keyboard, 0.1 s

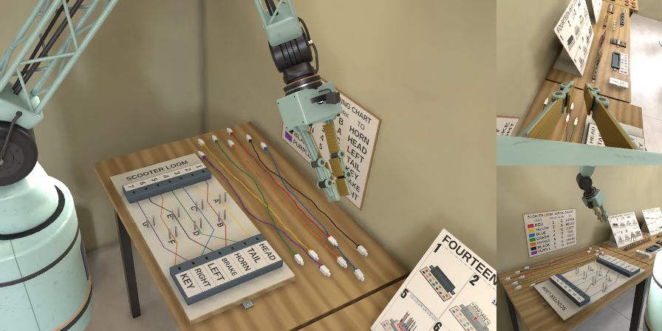R 234 744 931, 36 78 -52, -79 -4 -61, 26. Camera 1029, 2 59 81, 100 -4 0

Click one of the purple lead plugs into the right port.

> a1 w4 e1 l1
